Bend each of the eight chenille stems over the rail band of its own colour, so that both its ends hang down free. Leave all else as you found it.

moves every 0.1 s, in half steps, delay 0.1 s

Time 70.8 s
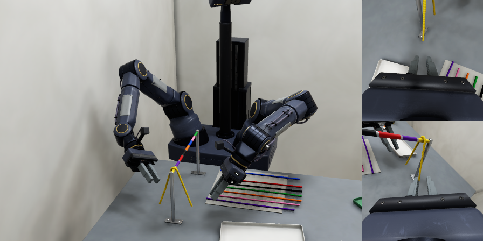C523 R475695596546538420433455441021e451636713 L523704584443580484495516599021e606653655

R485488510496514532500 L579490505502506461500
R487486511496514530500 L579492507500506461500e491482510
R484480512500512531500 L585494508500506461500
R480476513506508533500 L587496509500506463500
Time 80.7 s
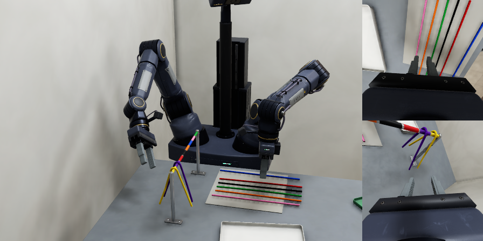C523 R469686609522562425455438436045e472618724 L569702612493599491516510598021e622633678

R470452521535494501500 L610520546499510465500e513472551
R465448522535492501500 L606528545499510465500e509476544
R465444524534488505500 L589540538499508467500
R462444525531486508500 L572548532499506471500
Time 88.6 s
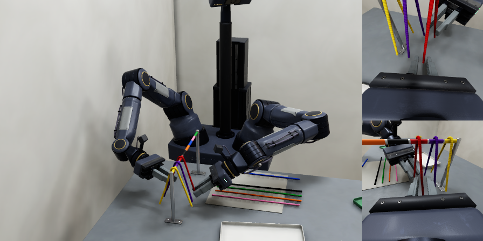C523 R490700605577524441443486419021e454643704 L507710600417555490494509599021e620674652

hold
R483492518502500509500 L531488506500502485500
R463484530505498520500 L561478510498504468500
R455474536506498524500 L577472512498504462500
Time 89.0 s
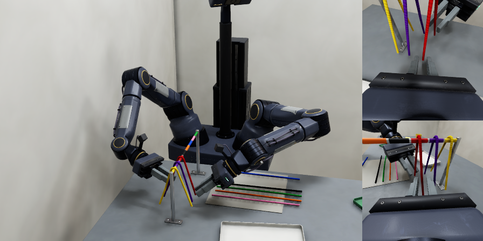C523 R488700606576527442444484419021e454642705 L511709601421560490495509599021e620672653

R459478530505498526500 L577478512498504460500
R467482524503500526500 L577482512500504463500e502446525
R472480519503500528500 L577482512500504463500e500452525
R477482515503498528500 L579486513500502463500e498454524
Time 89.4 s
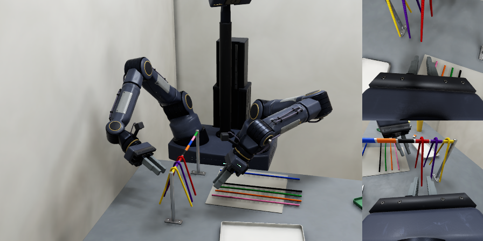C523 R480695612570543443448477418021e457634712 L527705603439579492501511599021e622656659

R480480511503498528524 L579486515498502460500e493452525
R483482510503498526500 L581488515498502460500e495458526
R482478512503500528500 L587490517498504460500
R480474513505500526500 L594494521498506460500
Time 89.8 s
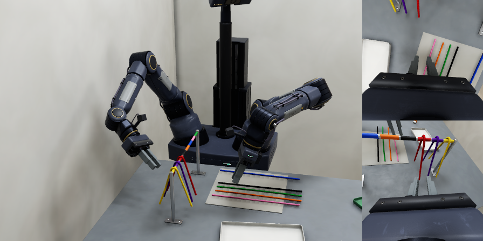C523 R476692614561557446454470416023e461628715 L544702605463592491506512599021e622647665

R477470515507500527500 L598496522500506463500
R474466518510500525500 L603500523500506463500e512470532
R474462520512502524500 L609502525498506462500e516474533
R473456524515502523500 L611506527498508462500
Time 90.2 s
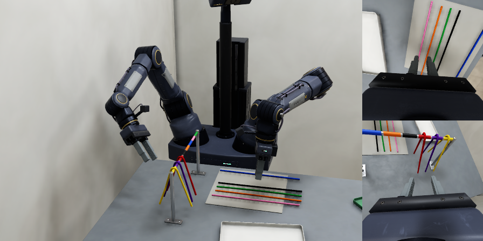C523 R471685617549571449460467415045e466624718 L565702609488599491513511599021e623639672

R472454526517502523500 L613512528498508462500
R468450527517502523500 L613520528500508463500
R468450527515502523500 L607528526500506463500e511486528
R469452525515500523500 L589542522499506465500e510498511
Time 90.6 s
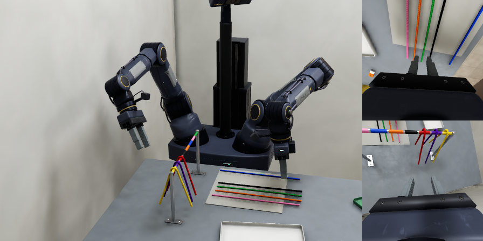C523 R465676622536583457464470412045e471621720 L588706615514598489521508597021e627633681

R472456521513498520500 L570548519498506468500
R482472514509498513500 L537534510499504481500
L513512506
hold
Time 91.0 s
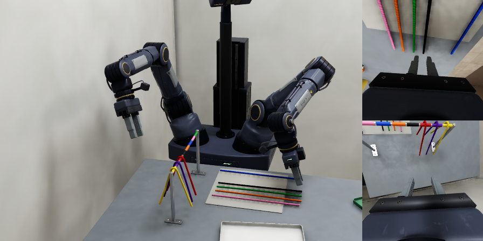C523 R460668626526590464468473409045e474620720 L600714617531594487526505597021e628632683

hold
L498520501
R500500500 L498542501
L499544502
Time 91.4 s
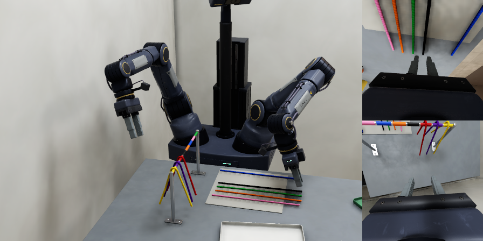C523 R460669626526590464468473409045e474620720 L600716617531594488526504597021e628633682

L499530502500500500479
L499514502
L499506502
hold
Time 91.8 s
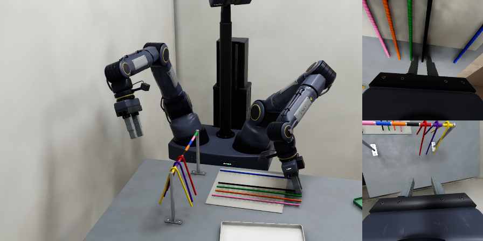C523 R460669625526590464468473409045e474620719 L600722617531594488525504597021e628635679

hold
hold
hold
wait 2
L489464493496500514500
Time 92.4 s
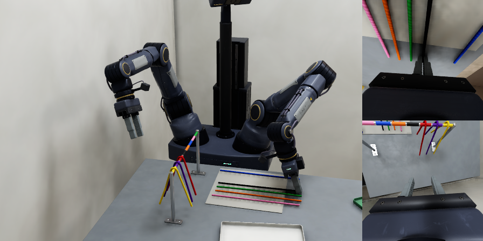C523 R460669625526590464468473409045e474620719 L600722617531594488525504597003e628635679

L479428484495500526500e514482533
L467402477494498531500e512482534
L455402474492498531500e503488521
R499500502499500502500 L440398469490498528500e494490509
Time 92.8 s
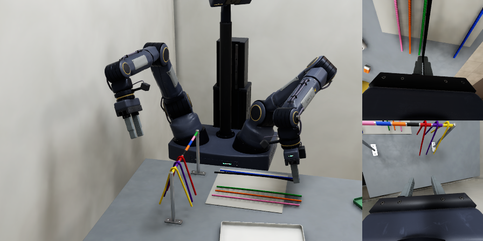C523 R460669626526590464468473409045e474620719 L595708613515598485523512597003e630632684

R501500502 L431404471489498524500
R506500500501500504500 L420418475491498518500
R511502499501500504500 L407428475491498512500
R516504496502500507500 L398444477490498506500
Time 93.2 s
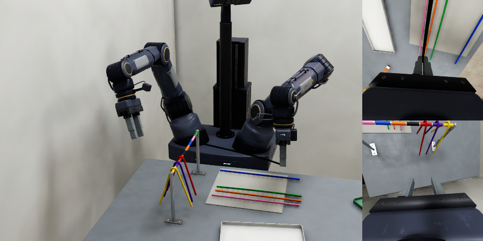C523 R461669625524590465468473409045e474620719 L580689607499598478519522596003e627630685

R516506496502500509500 L391458481489498501500e447510451
R520506495503500513500 L388470485490498497500e438514446
R522508494504500516500 L387480489489498495500e429514448
R531510492506500518500 L389488491489500493500
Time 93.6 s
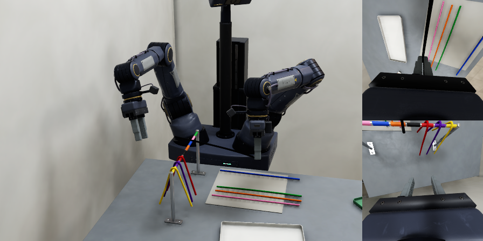C523 R465670624517593466470472409045e478620718 L557681603499596472518528594003e616632675

R536514489506500522500 L396498495490500491500
R543516487507500527500 L411512501492500492500
R543518485507500529460 L428522506494500492500
R532512488505500520460 L457518505
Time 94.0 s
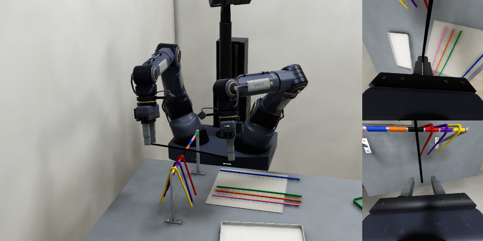C523 R473674621501596471475473407045e486621715 L537682603505594466520532593003e600634667

R514506495503500511460 L484508504
R501500502501500504463 L499502502
hold
R501498502
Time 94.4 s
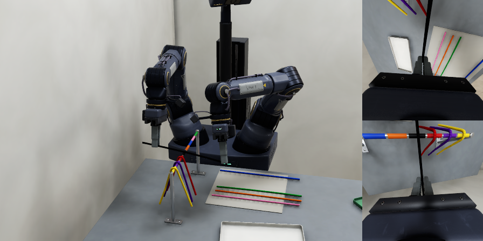C523 R476675619494596473477473407004e492622712 L533684603506594465520533592003e595635666

hold
hold
hold
R499516502496500484500 L495518505503500513500e519514491
R499534502492500469500 L488536505507500527500
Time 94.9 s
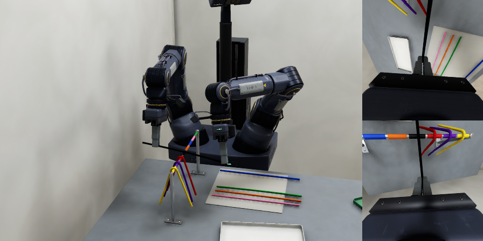C523 R476675619495596473477472407003e492622713 L533685603506594465520533592003e595635666

R499542502488500460500 L484546506510500534500
R504538501488500460500e456496509 L480542507509500536500
R508536500489500462500e460502504 L479540509510500534500
R513536499489500462500 L477540508510500534500
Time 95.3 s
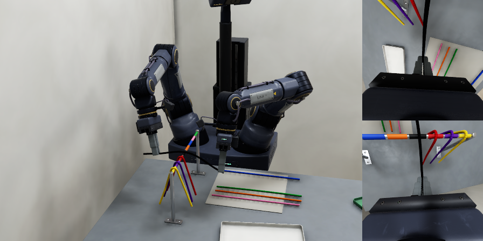C523 R476684619521592466469473409003e484621715 L529694604484595472512530594003e604639664

R515536498489500462500 L473538509510500534500
R517532498487500461500 L470534511509500536500
R519530497487500461500 L470530513509500536500e535542485
R522528495487500461500 L466530512509500536500e534548482
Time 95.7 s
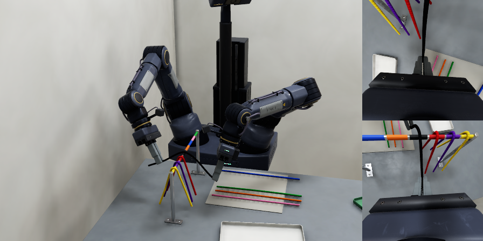C523 R480691618544580459462475411003e475623715 L524702606461590478505526597003e611645662

R526528495489500462500 L464528511510500534500e527548482
R528524495490500460500 L463524513510500534500e526550482
R529520493490500460500 L461520513508500533500
R531518494489500462500 L461516514510500534500
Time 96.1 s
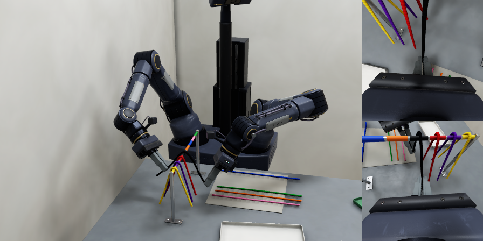C523 R485697617564561453456480413003e465627714 L516708608441579484499519598003e617654658

R533516494487500461500 L459514514509500536500
R533512494487500461500 L459510514509500536500
R533508492489500462500 L459508514508500533500
R535504493489500462500 L457504513510500534500
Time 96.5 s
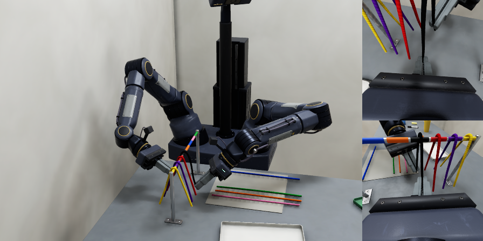C523 R492700615578537449451485414003e457634710 L508711610423563489495512599003e621666655

R533500492489500462500 L460500512508500533500e506580485
R526500495490500466500 L468498510507500529500
R497498503498500493500 L517496498501500504500
R470494513506500518518 L562492485494500482518
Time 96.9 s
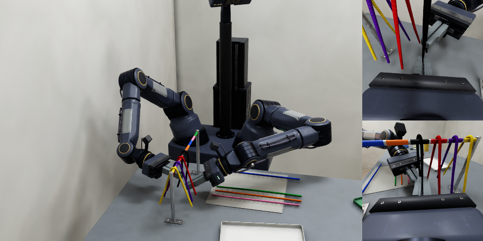C523 R498701613584514447448492415003e451644706 L501711612412546492494505600003e623680652

R472492513505500520500 L557490488495502480500
L526498495
R498502499
R500498500499500502500
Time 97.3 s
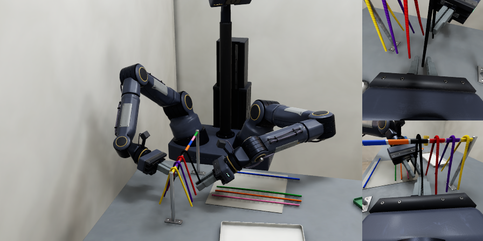C523 R493701614582524448449489415003e452640708 L510710610417555492495508600021e626675655

hold
hold
hold
hold
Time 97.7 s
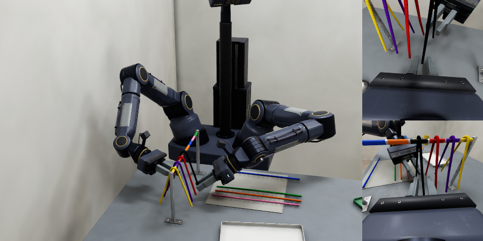C523 R493700614582525448449488415021e452640708 L510710610417555492495508600021e626675655

hold
hold
hold
R480492513502500509500 L530488504498502485500e506472510
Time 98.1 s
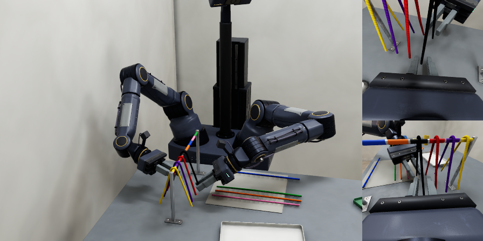C523 R493700614582525448449488415021e452640708 L510710610417555492495508600021e626675655

R462484527506500518500 L561478504496504470500e509442521
R454476533506500524500 L576472504496504462500e507430527
R459478528505498526500 L574480501496504462500e500438523
R464480519505498526500 L573482497498504462500e494442521
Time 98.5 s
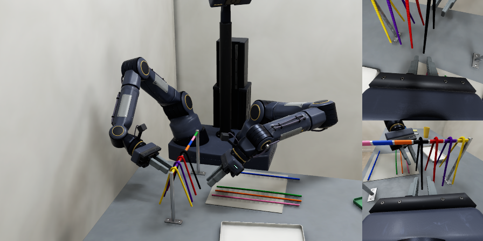C523 R486697619578536449450485414021e453634713 L521707610429570492499511599021e628666659

R471480517503500526500 L574482493498504460500e489448518
R477484515503500526500 L572484492498504462500
R480484513503500528524 L575486491496504462500
R483482510503500528500 L579490490496504462500
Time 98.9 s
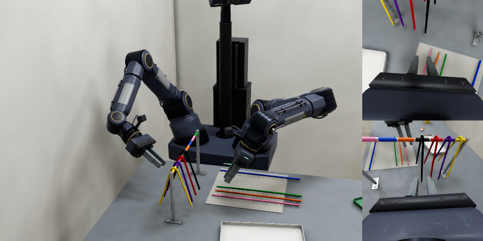C523 R480694622569552450454479414021e457628718 L537703608450586492505513599021e627655663

R483478510503500528500 L579490490498504462500e487470511
R482476514505500526500 L585494492498504460500e489478510
R479472515505500526500 L589496493498504462500e493480511
R476468519508502525500 L593500494496506462500e496480514
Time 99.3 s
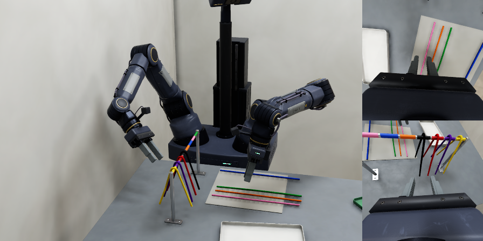C523 R476690624558566452459473413045e462623722 L554702606475596491512513598021e625647666

R476462520510502525500 L597502493496508462500e500482515
R473456524512502524500 L602506492496508462500e503484513
R470452527515502523500 L603512492498508462500e505488514
R468450529515502523500 L601520494498508462500e505490512
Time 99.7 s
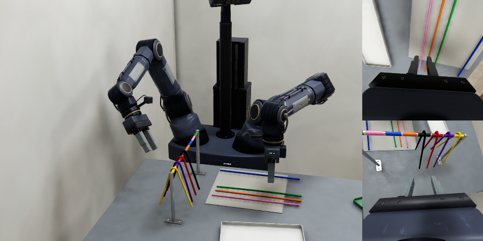C523 R471682628545578457463473411045e467619727 L575703603501599488520511597021e625643670

R469448529512500524500 L594528496497508464500e506496508
R470448527512500524500 L582540495495506465500e506502502
R471452523510500523500 L568550495496506468500e502510494
R479470515507500514500 L538536498497504479500
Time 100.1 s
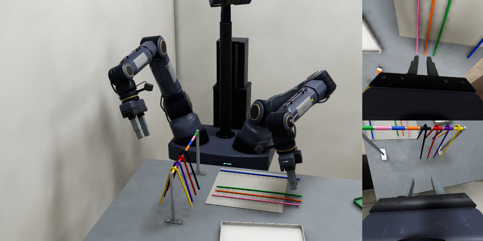C523 R465671634530588465466475409045e471616729 L593710602525596485528508596021e627642672

hold
hold
hold
hold
hold
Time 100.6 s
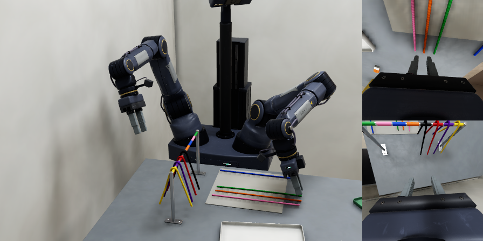C523 R463669635527590466468475409045e472616729 L596714601531594484529507595021e626643671

L499522502
L499542502
L501544504
L499528502500500500479
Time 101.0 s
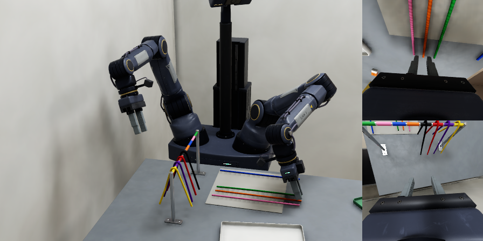C523 R463669635527590466468476409045e472616729 L596719601531594484529507595021e627644670

R499498502 L499514502
L499506502
hold
hold
